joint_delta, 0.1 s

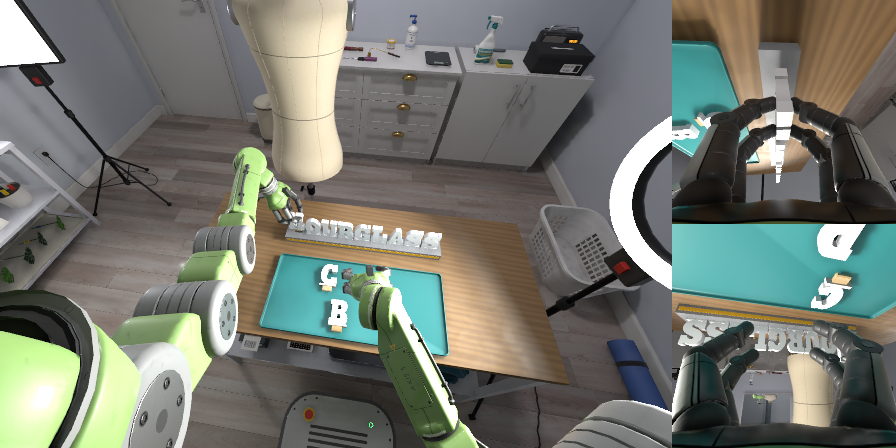R joints -35 -33 38 104 137 88 86, 455 -22 157, 63 10 -77, -20 98 -3, 65, tips 19 -41 147, 18 40 147, -18 40 146, -18 -40 147. L joints 13 46 7 36 57 -108 -158, 671 232 121, 9 -37 -92, 100 2 8, 9, tips 18 11 146, 18 -14 146, -18 -14 146, -18 11 146. Torso joints 759. Base. Camera 108 11 838, 60 8 -79, 14 -99 0

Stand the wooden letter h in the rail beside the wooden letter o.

R506502507496502517485499t500500500i500500500m500500500r500500500 L498498500502496505500491t500467479i500545467m500544469r500457468 B500500500
